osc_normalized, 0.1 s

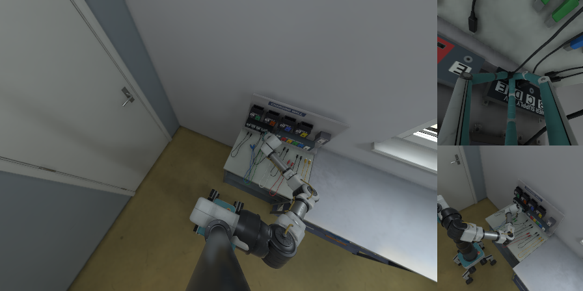R 761 -96 830, 62 14 -78, -12 99 8, 4, tips 0 -12 194, 4 6 199, -2 6 200. Base. Camera 34 20 1933, 38 18 -91, 41 -91 0

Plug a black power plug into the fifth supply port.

[-0.027, 0.001, -0.008, 0.000, 0.000, 0.000, 0.02, 0.000, 0.000, 0.000, 0.000, 0.000, 0.000, 0.000, 0.000, 0.000, 0.000, 0.000, 0.000]
